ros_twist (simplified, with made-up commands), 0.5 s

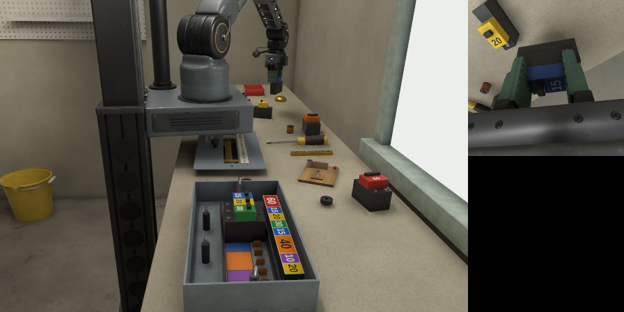R 398 434 150, 0 1 -100, 64 77 1, 37. Base. Camera -51 -1037 404, 17 91 -37, 98 -18 1

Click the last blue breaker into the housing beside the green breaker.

twist: {linear: {x: 0.037, y: -0.268, z: -0.001}, angular: {x: 0.00, y: 0.00, z: -1.09}}
gripper: {position: 0.000}
cmd_vel: {linear: {x: 0.000, y: 0.000}, angular: {z: 0.000}}
